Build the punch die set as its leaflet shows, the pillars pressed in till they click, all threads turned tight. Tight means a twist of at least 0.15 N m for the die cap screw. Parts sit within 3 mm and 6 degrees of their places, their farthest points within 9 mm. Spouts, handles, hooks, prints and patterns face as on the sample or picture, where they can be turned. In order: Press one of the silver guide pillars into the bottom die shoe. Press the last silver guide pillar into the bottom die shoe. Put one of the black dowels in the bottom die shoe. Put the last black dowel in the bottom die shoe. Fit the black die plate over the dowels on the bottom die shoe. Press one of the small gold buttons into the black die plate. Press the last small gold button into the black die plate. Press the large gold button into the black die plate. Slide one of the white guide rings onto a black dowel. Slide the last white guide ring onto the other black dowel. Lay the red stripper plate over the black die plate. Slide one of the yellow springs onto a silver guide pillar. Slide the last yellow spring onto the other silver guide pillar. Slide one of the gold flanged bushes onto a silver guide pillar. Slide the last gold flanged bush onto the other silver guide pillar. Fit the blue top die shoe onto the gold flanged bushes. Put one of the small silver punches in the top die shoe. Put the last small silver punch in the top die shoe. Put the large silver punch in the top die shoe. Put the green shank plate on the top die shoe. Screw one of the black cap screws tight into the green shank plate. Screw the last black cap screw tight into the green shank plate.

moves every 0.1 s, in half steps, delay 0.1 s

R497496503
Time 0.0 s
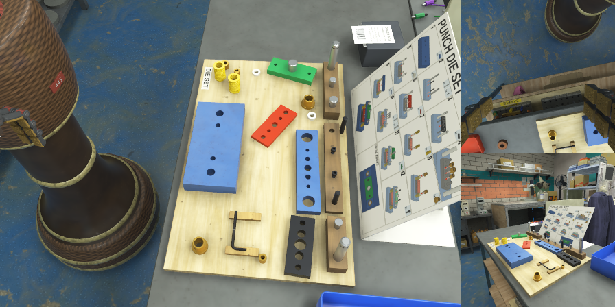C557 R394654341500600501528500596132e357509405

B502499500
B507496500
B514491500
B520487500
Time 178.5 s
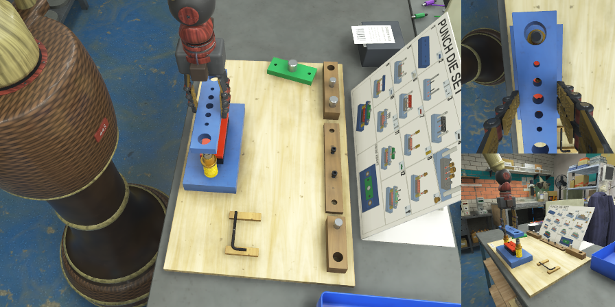C557 R477681399500600500600500490055e421523405

R497484500500502500500e501506499
Re504504499
hold
R496488498
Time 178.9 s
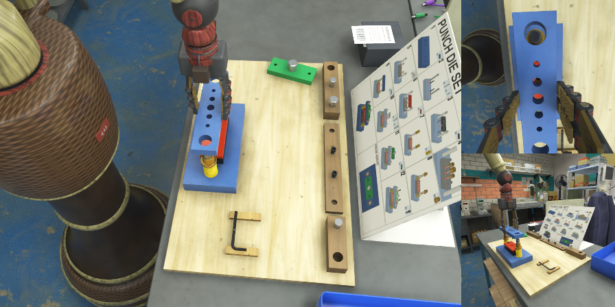C557 R477681399500600500599500489055e420523405

R497498497
R497508497
R497512500
R499510499
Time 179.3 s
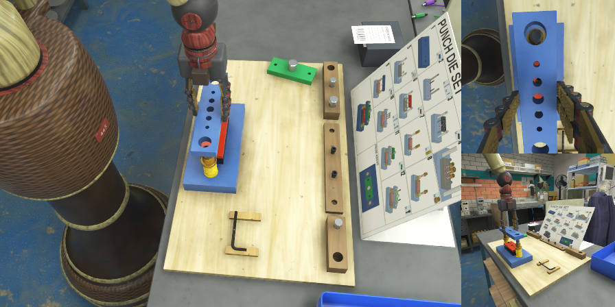C557 R477685399499600500599501489055e422526404

R497510500
R497510500
R499504499
R499500499
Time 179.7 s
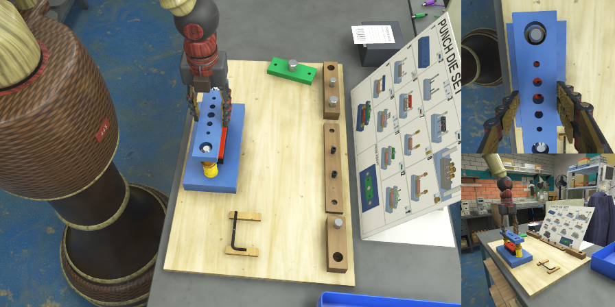C557 R477690400500600500599500489055e425529404

R496498498
R496498498
R496498498
R497498500
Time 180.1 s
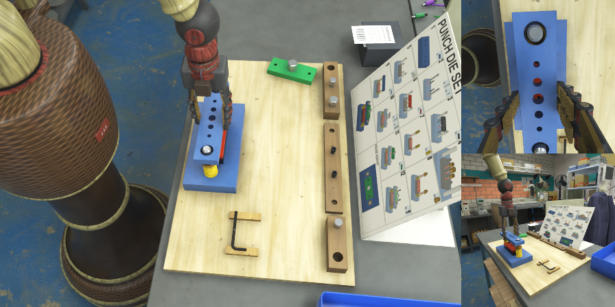C557 R477692399500600499599500489055e427530404

hold
hold
hold
hold
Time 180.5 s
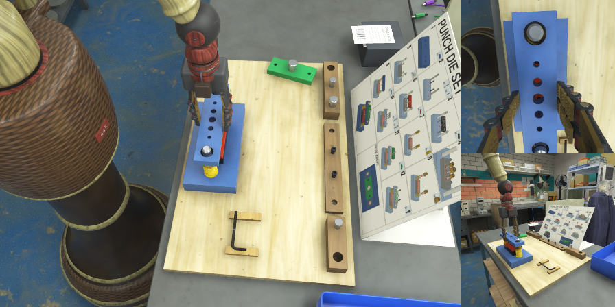C557 R477693399500600500599500489055e427530404

R497496500
R496502498501500499500
R496506498
R496508498
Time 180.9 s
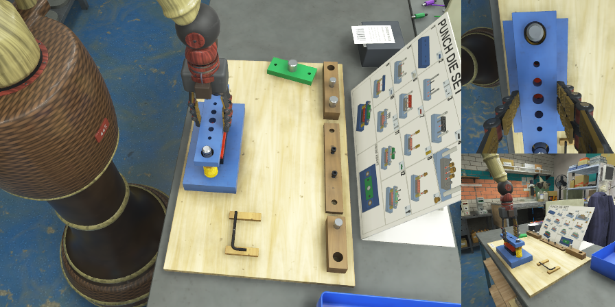C557 R477694399500600500599500489055e428532404

R496506498
R493504498
R493504498
hold
